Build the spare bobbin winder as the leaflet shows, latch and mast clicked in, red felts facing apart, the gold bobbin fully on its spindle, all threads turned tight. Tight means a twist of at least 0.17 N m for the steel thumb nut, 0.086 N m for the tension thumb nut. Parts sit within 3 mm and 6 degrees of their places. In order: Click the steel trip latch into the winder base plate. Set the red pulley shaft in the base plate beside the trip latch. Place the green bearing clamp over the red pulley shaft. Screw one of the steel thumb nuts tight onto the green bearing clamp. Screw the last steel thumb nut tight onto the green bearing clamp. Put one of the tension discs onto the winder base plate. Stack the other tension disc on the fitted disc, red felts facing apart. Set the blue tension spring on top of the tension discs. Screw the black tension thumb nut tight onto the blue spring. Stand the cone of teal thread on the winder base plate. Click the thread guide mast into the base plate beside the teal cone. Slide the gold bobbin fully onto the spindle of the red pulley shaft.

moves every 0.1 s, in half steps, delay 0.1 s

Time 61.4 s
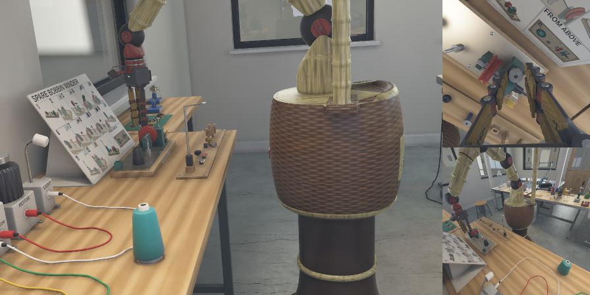C516 R427592663500600501434499575029e499449644

R502496501500390500500
R504496501500390500500
R504498501500390500500
R504498501501398498485
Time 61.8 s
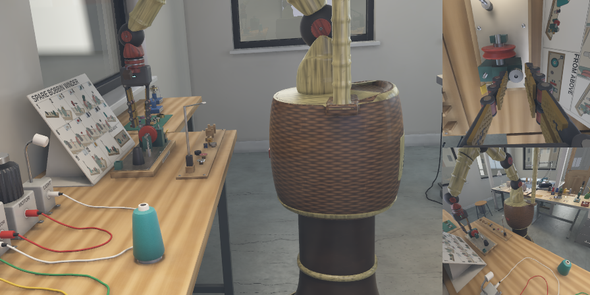C516 R427592662499600501400499501029e499449644

R502496501501438498500
hold
hold
hold
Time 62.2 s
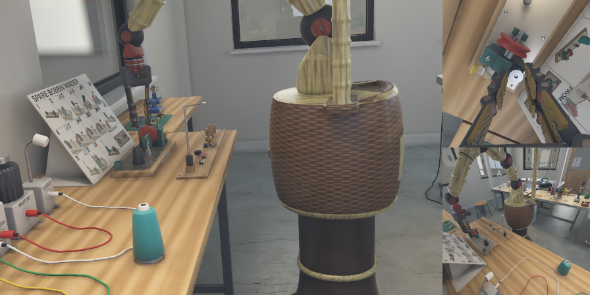C516 R427592662500600501411500454029e499449644

hold
hold
hold
hold
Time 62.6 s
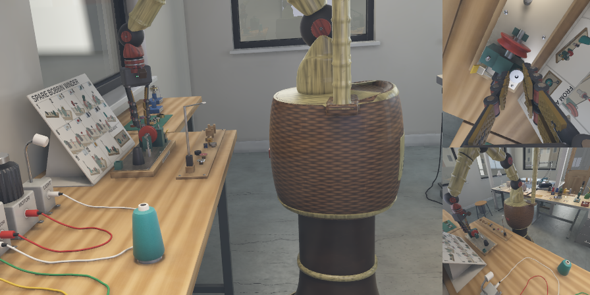C516 R427592662500600501411501455022e499449644

R502498501499546502500
R502498501499592502500
R501498502499608502500
R501498502499608502500
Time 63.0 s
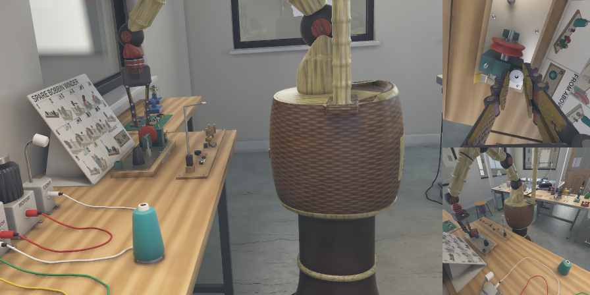C516 R427592662500600501401500487022e499449644

R501498502499608502500
R501498502499608502500
R501498502501608502500
R503498503501608502500
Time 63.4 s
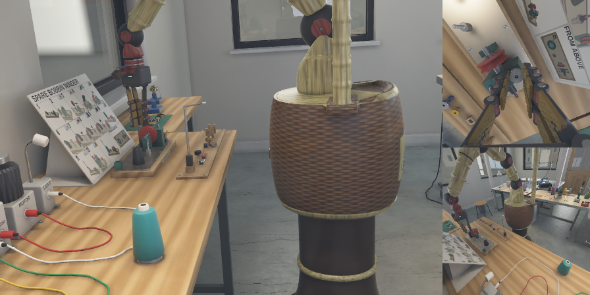C516 R427592662500600500423500564022e499449644

R503498503501608502500
R503498503501602502510
R503498503500564500507
R503498503500516500500
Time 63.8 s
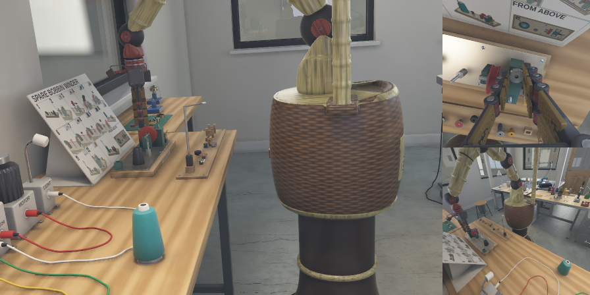C516 R427592662500600500493500600022e499449644

R503498503502458501500
R504496501502412501500
R502494499500394500500
R502496501500390500500
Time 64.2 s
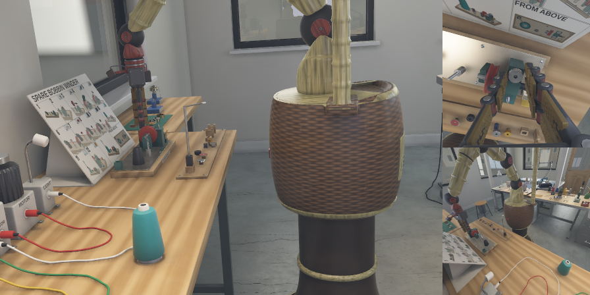C516 R427593663500600501470499595029e499449644

R504498501500390500500
R504496501500390500500
R502496501500390500500
R501496502500392500500
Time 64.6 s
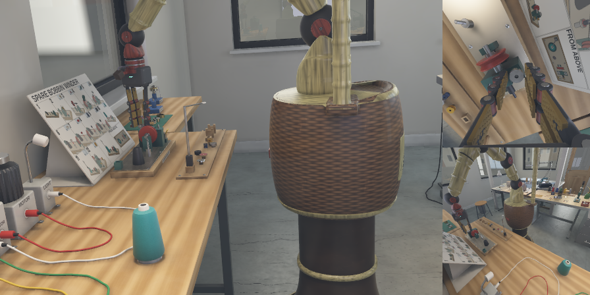C516 R427592662499600501409499541029e500449644

R503498503501392498500
R504498501501398498485
R502498501500438500500
R502496501500488500500
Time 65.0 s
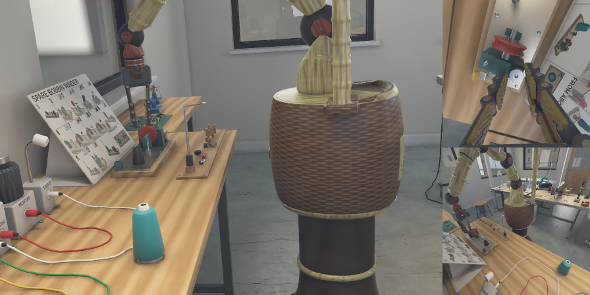C516 R427593662500600501407500462029e499450644

R504496501500544500500
R504496501499586502500
R502496501499606502500
R502496501499610502500
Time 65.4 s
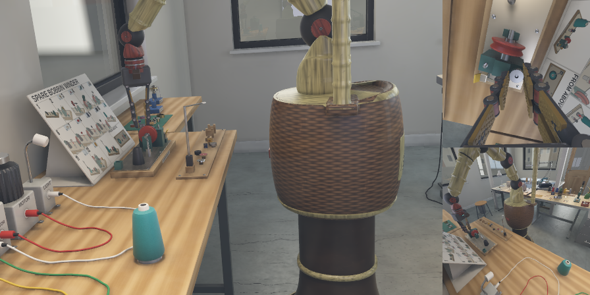C516 R427592662500600501401500486023e500449644

R502498501500608500500
R501498502500608500500
R501496502499608502500
R501496502499608502500
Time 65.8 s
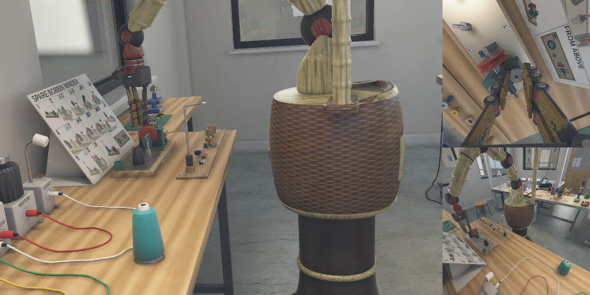C516 R427592662500600501423500564022e499450644

R501496502499608502500
R501496502499602502510
R501496502500564500507
R503496503500516500500
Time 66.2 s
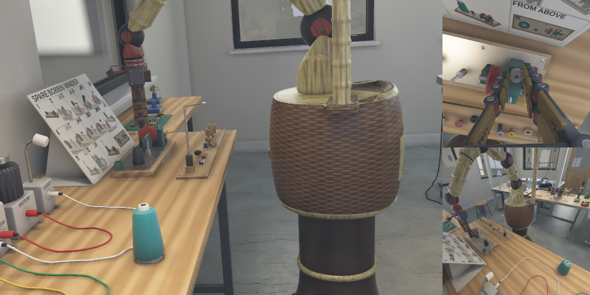C516 R427593662500600500493500600022e500450644

R503496503502458501500
R504496501502412501500
R502498499500394500500
R502498501500390500500
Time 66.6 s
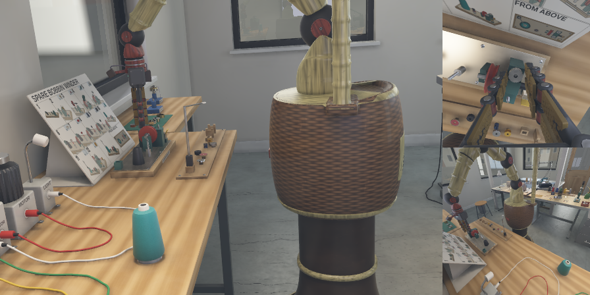C516 R427592663500600501470499595029e500450644

R501498502500390500500
R502496501500390500500
R502496501501390498500
R504496501501390498500
